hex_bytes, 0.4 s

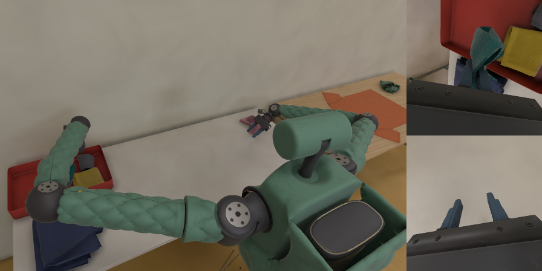R 405 1073 1322, -65 67 -36, -48 0 88, 50. L -580 967 891, -44 86 -25, 76 51 41, 9. Base. Camera 1990, 6 65 76, 100 -9 0

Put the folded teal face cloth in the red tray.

8058018038008008008A887855EAA380C80B7F2F25800800800
